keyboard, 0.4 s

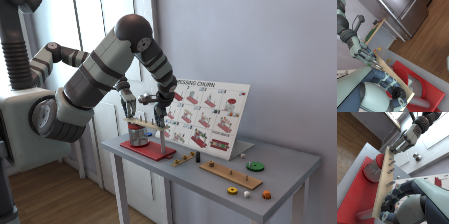R -55 329 997, 1 100 2, -29 -1 96, 18, tips 11 23 104, 20 52 105, 6 55 105, -8 37 46. L -204 328 1156, -1 100 -1, -60 0 80, 18, tips 15 -24 104, 20 -54 105, 4 -54 104, -8 -37 47. Base. Camera 469, -2 27 96, 100 7 0

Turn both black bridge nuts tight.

R> d1 e48 x14 thumb 0 -4 3 index 0 1 1 middle 0 0 1 L> e48 x15 thumb -1 3 3 middle 0 -2 2
